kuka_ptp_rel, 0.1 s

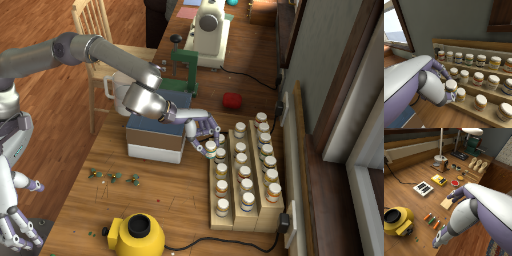R joints -2 8 91 134 -57 -91, 508 -303 220, 28 28 -92, 40 -90 -15, 106, tips 16 -12 136, 28 115 137, 5 116 138, -18 116 134. L joints -17 58 42 112 -50 -76, 791 107 130, 55 -19 -82, -55 -82 -18, 7, tips 15 -28 137, 24 -70 138, 5 -31 81, -11 -28 71. Camera 901 -692 907, -15 73 -66, 96 26 7

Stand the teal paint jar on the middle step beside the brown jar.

L: PTP_REL {A1 2.01, A2 -0.33, A3 -0.77, A4 1.53, A5 1.75, A6 -2.05}
L: GRIP(0.0)
